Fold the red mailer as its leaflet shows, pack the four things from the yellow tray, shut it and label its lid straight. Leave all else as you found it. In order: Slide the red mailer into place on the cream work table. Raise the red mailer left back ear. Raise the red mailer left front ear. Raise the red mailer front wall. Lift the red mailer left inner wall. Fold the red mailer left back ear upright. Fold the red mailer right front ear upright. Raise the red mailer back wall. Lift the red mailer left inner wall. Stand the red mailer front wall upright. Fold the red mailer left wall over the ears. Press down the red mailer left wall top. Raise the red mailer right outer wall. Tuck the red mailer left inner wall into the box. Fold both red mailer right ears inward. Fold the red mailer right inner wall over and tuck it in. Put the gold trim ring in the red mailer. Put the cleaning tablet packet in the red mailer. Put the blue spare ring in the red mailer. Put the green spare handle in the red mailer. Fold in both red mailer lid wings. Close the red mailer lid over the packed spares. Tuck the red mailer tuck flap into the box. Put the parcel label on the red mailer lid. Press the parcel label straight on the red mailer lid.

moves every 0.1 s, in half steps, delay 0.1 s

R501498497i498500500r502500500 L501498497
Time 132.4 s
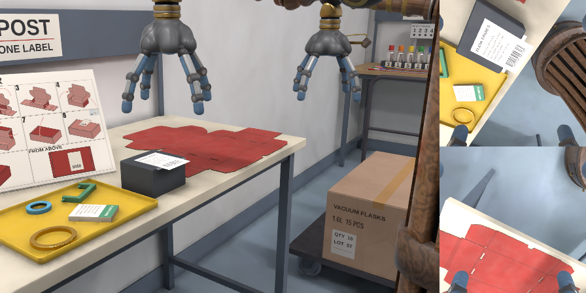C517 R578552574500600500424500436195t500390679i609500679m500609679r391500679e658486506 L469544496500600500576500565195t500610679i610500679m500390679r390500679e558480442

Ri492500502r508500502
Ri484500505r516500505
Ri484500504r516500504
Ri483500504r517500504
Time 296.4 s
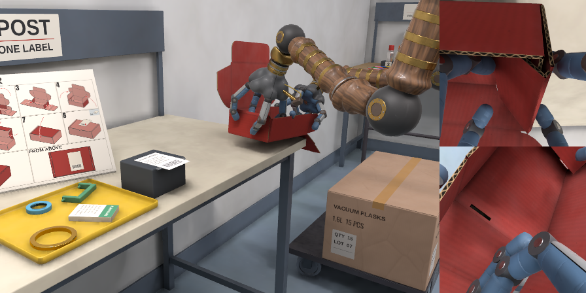C517 R562587625441553439428500569173t500397676i475500611m496590678r517500647e678541595 L525576582467590529500531405085t500553679i543502676m500448679r447500679e590545471

Rt500509502 Li501500500
Rt500506501 Li502500501
Lt500499500i504500501r501499500
Rt500503501m502497500 Li505500501
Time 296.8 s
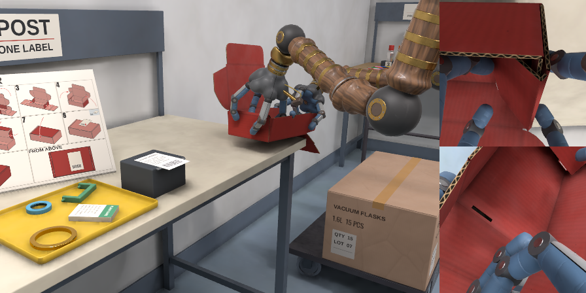C517 R562587625441553439428500569159t500410679i475500611m500589679r517500647e678541595 L525576582467590529499531405085t500553679i544501677m500448679r447501679e591545471

Rt500501502m502495500 Li505500501r502499500
Rt500500502m502494500 Li505500501
Rt500499501m501493500 Li505500501
Rt500499500m500493501 Li504500501
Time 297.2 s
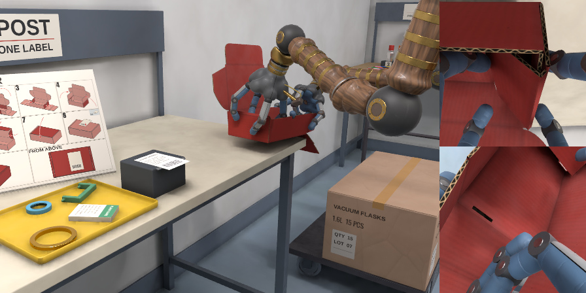C517 R562587625441553439428500569158t500410680i475500611m501588679r517500647e678541595 L525576582467590529499531405085t500553679i549500678m500448679r448500679e591545471

Li503500501
Li502500501
R502500499502500499500 L502504499502500499500i502500501
R503504501504500498500 L504512503504500498500
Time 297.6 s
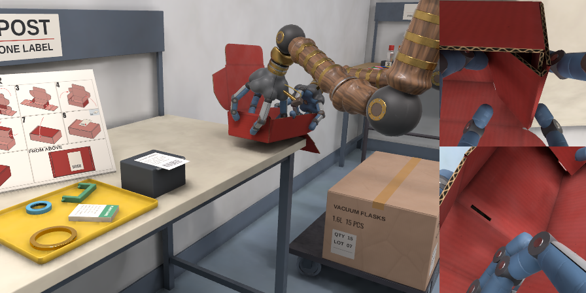C517 R562587625441553439428500569158t500407680i475500611m500585679r517500647e678541595 L525577582467590529499531405085t500553679i553500679m500448679r448500679e591545471

R504506503504500498500 L504514503504500498500
R505504504503500496500 L505514504504500498500r501498500
R505504504503500496500 L505514504504500498500i499500500
R504506503504500498500 L505514504504500498500t500498499
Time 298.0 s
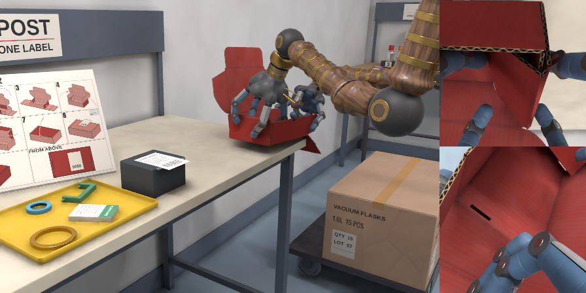C517 R563589626442555440428500569158t500407680i475500611m500585679r517500647e678540596 L526580583469590531500533406085t500553679i554500680m500448679r448500679e592545471

R504506503504500498500 L504512503504500498500
R504506503504500498500 L504512503504500498500i499500499
R504506503504500498500 L505514504504500498500
R505506504504500498500 L505514504504500498500t500499500
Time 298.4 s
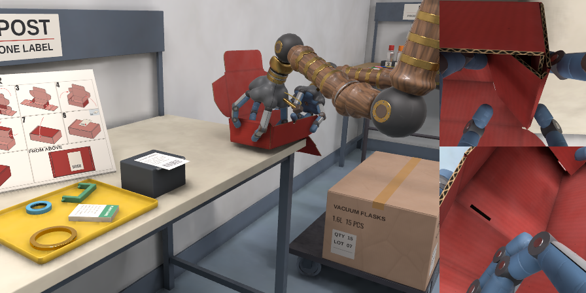C517 R563590628443557441428500570158t500407680i475500611m500585679r517500647e678540596 L527583585470590533501535406084t500552678i553500679m500448679r448500679e593545471

R505506504504500498500 L505514504504500498500
R504506503504500498500 L504512503504500498500
L503506501t500499500i499501500r501499499
hold
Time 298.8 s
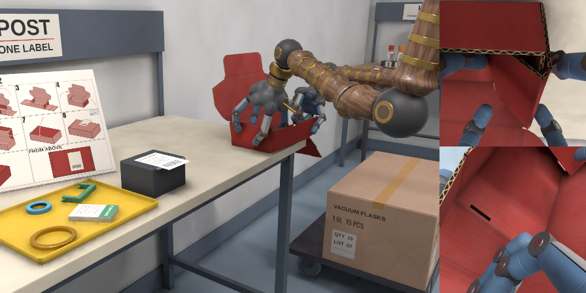C517 R564592629444560443428500570158t500407680i475500611m500585679r517500647e678540597 L527586586472589535502537407084t500552679i553500679m500448679r448500679e594545470

hold
Rt500490499m500508500 Lr501500500
Rt500488498m500510499 Li499501500
Rt500486497m500512499 L501500497
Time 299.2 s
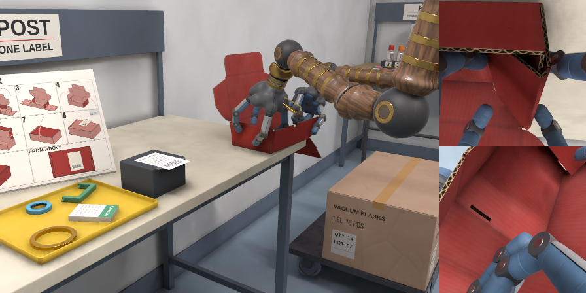C517 R564592629444560443428499570167t500402680i475500611m501588679r517500647e678540597 L528586586472589535502537407084t500552679i553500679m500448679r448499679e594545470

Rt500491498 Lt500500501i498501500
Rt500495500m500505500
R502498499t500501501m500503501
Rt500504502 Lt500500499
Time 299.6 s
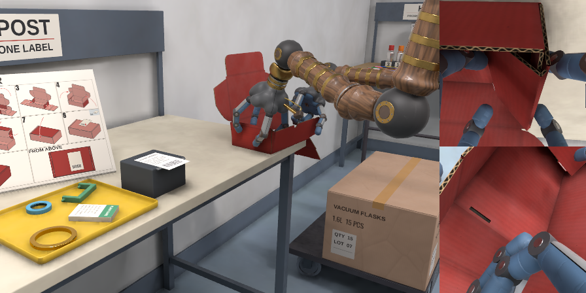C517 R564592629444560443428499570188t500390677i475500611m501598679r517500647e678540597 L528587586472589535502537407084t500552680i553500679m500448679r448500679e594545470

Rt500504501
hold
Rt500500499
Rt500500499 Lr500501500
Rt500501500
R500496496
R495492491498496501500
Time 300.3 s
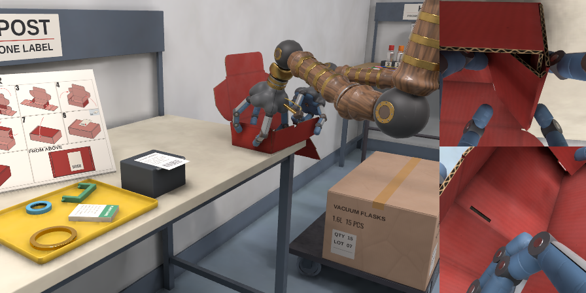C517 R564592629444560443428499570185t500395678i475500611m501600679r517500647e678540597 L528587586472589535502537407084t500552679i552500679m500448679r448500679e594545470

R491486487495494503500
R488484486496494505500 Li498501499
R488482486496494505500
R490484485494494506500
